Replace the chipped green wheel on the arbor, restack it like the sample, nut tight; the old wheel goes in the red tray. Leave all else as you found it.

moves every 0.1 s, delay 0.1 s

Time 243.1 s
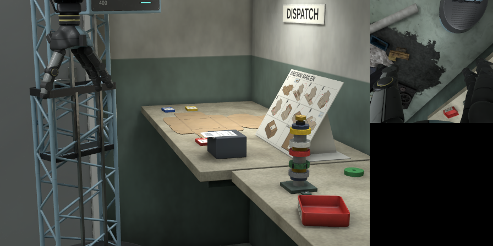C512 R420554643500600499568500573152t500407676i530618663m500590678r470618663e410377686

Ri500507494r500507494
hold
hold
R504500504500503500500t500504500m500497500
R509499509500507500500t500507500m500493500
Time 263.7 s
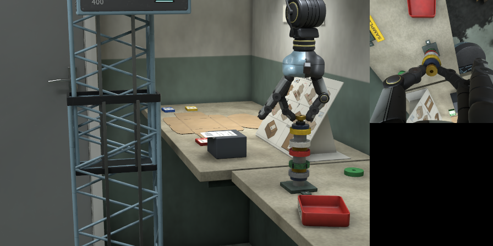C512 R580572630500600499400500496024t500476675i530605672m500523677r470605672e549403679

R499499500501447499500i500504498r500503498
R499499500501448499500
R500499500501448500500
R500499500500448500500
R500499500500448500500i500499500
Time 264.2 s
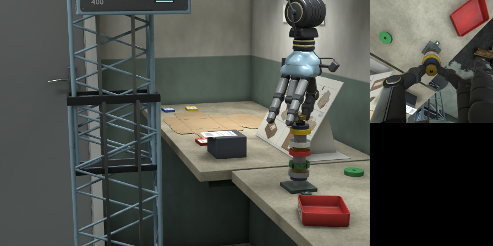C512 R580572630500600500448500414024t500476675i530607671m500523677r470604673e543399667

R500499499501448500500
R499500499501448500500i500497501
R499500499501448500500i500495503
R500499499501448500500i500494503m500483494
R500499499501448500500i500494503
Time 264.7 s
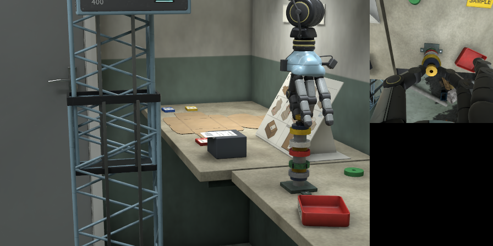C512 R580572630500600499534500406024t500476676i530604672m500523677r470605672e537398658

R500500500501448500500
R500500500501448500500i500496502
R500499500501448500500
R500499500501447500500e483504473
R500500499501447500500
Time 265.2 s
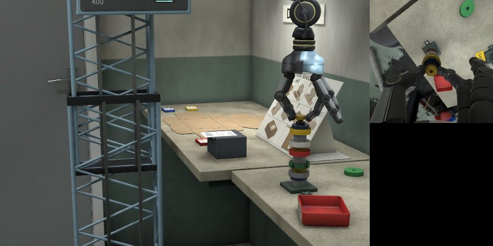C512 R580571630500600500597500476024t500475676i530597676m500522677r470605672e530399646

R500499499501448500500
R500499500501448500500
R500500500500448500500
R500500500500449500500
R500499500501450500500
